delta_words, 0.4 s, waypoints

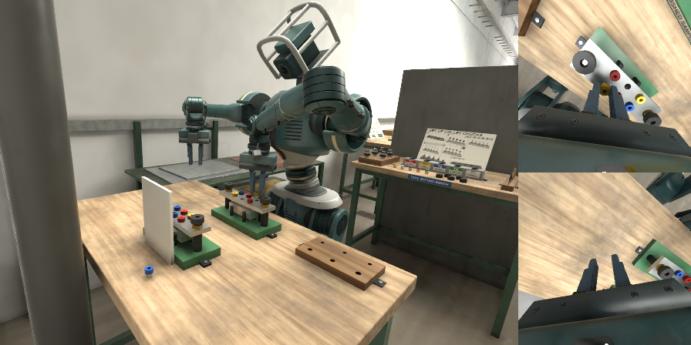R -230 235 1043, 1 100 -1, 100 -1 -2, 26. L 7 280 859, 0 100 0, -96 0 28, 18. Base. Camera 402, 1 25 97, 100 -5 0

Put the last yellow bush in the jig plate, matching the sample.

R right 0 L right 1 down 5 away 2 close 18 B500500500
